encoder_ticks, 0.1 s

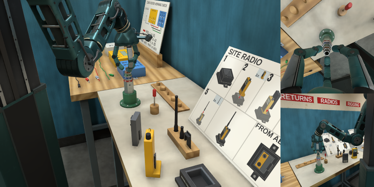R joints -90 12 112 -13 -87 -162, 101 405 170, -1 -1 -100, -36 -93 1, 32, tips 0 -24 152, 21 12 153, -21 12 152. Torso joints 834. Base. Camera 514 -451 482, -36 84 -42, 93 37 -5
1019,2185,3327,1897,1057,206,32,0,-24,152,21,12,153,-21,12,152,834,0,0,2048

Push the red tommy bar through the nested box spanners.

1033,2200,3361,1850,993,266,32,0,-24,152,21,13,153,-21,12,152,834,0,0,2048
